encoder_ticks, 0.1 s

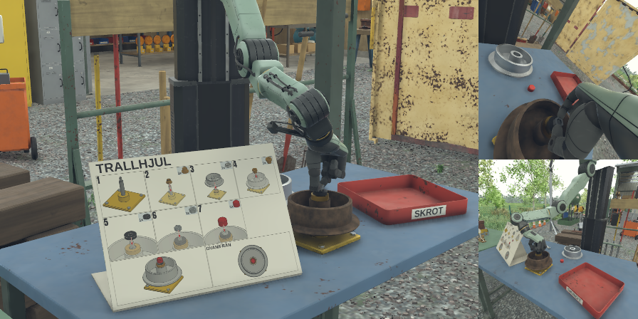R joints -2 38 46 30 -109 -127, 592 106 129, -2 3 -100, -69 73 4, 7, tips 22 38 129, 24 72 130, 8 55 76, -13 52 68. Torso joints 827. Base. Camera 2029 -529 614, -93 27 -25, 28 96 0
2023,2483,2570,2392,803,598,7,22,38,129,24,72,130,8,55,76,-13,52,68,827,0,0,2048

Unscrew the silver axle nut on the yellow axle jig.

2046,2429,2669,2443,833,733,8,22,37,129,25,73,130,8,54,76,-13,52,68,827,0,0,2048
